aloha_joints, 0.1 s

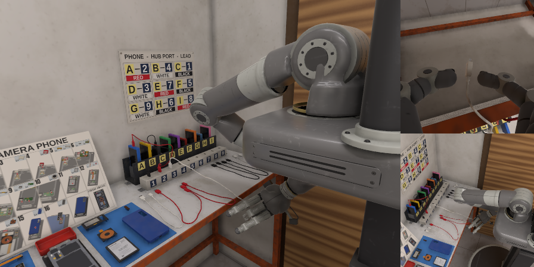R joints 3 105 -35 123 13 -128 -10, 339 -161 704, 65 24 -72, -2 95 30, 28, tips 0 -27 158, 30 123 159, 0 24 160, -30 125 157. Torso joints 880. Base. Camera -108 535 1267, 68 -68 -27, -72 -70 -4
[0.059, 1.836, -0.604, 2.154, 0.226, -2.232, -0.179, 0.18, 0.000, -0.027, 0.158, 0.030, 0.123, 0.159, 0.000, 0.024, 0.160, -0.030, 0.125, 0.157, 0.880, 0.000, 0.000, 0.000]

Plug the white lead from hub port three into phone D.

[0.047, 1.830, -0.608, 2.132, 0.192, -2.203, -0.131, 0.18, 0.000, -0.027, 0.157, 0.030, 0.125, 0.156, 0.000, 0.025, 0.160, -0.030, 0.124, 0.157, 0.879, 0.000, 0.000, 0.000]
